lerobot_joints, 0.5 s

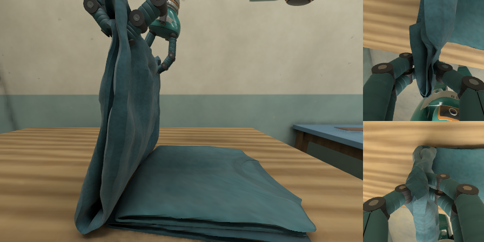R joints 122 57 -71 76 -72 92 -19, 583 -117 297, 9 22 -97, -35 -91 -24, 3, tips 0 -14 145, 12 7 146, -12 5 147. L joints 139 33 -74 95 -66 107 -17, 383 -28 301, 9 23 -97, -34 -90 -25, 3, tips 0 15 145, 12 -5 147, -12 -5 147. Torso joints 412. Base. Head -22 12. Camera 186 -36 216, 91 -36 -21, -37 -93 0
{"right_j1.pos": 122.5, "right_j2.pos": 56.8, "right_j3.pos": -70.9, "right_j4.pos": 76.4, "right_j5.pos": -71.9, "right_j6.pos": 92.2, "right_j7.pos": -18.7, "right_grip.pos": 3, "right_thumb_x.pos": 0.0, "right_thumb_y.pos": -14.2, "right_thumb_z.pos": 145.2, "right_index_x.pos": 11.5, "right_index_y.pos": 7.1, "right_index_z.pos": 146.0, "right_middle_x.pos": -11.5, "right_middle_y.pos": 5.3, "right_middle_z.pos": 147.0, "left_j1.pos": 138.6, "left_j2.pos": 32.8, "left_j3.pos": -74.2, "left_j4.pos": 95.2, "left_j5.pos": -66.2, "left_j6.pos": 106.6, "left_j7.pos": -17.0, "left_grip.pos": 3, "left_thumb_x.pos": 0.0, "left_thumb_y.pos": 15.2, "left_thumb_z.pos": 145.4, "left_index_x.pos": 11.5, "left_index_y.pos": -5.0, "left_index_z.pos": 146.8, "left_middle_x.pos": -11.5, "left_middle_y.pos": -5.3, "left_middle_z.pos": 146.7, "t1.pos": 412.4, "forward.pos": 0.0, "left.pos": 0.0, "turn_left.pos": 0.0, "pan.pos": -21.9, "tilt.pos": 12.0}

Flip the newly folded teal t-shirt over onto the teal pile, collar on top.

{"right_j1.pos": 122.5, "right_j2.pos": 56.5, "right_j3.pos": -71.0, "right_j4.pos": 76.1, "right_j5.pos": -72.0, "right_j6.pos": 92.3, "right_j7.pos": -18.7, "right_grip.pos": 0, "right_thumb_x.pos": 0.0, "right_thumb_y.pos": 0.9, "right_thumb_z.pos": 138.4, "right_index_x.pos": 11.5, "right_index_y.pos": -3.6, "right_index_z.pos": 141.0, "right_middle_x.pos": -11.5, "right_middle_y.pos": -7.5, "right_middle_z.pos": 140.6, "left_j1.pos": 138.5, "left_j2.pos": 33.0, "left_j3.pos": -74.1, "left_j4.pos": 95.4, "left_j5.pos": -66.2, "left_j6.pos": 106.6, "left_j7.pos": -17.1, "left_grip.pos": 0, "left_thumb_x.pos": 0.0, "left_thumb_y.pos": -0.5, "left_thumb_z.pos": 138.2, "left_index_x.pos": 11.5, "left_index_y.pos": 7.6, "left_index_z.pos": 140.2, "left_middle_x.pos": -11.5, "left_middle_y.pos": 7.1, "left_middle_z.pos": 140.5, "t1.pos": 412.4, "forward.pos": -10.7, "left.pos": -29.2, "turn_left.pos": 0.1, "pan.pos": -21.8, "tilt.pos": 12.0}
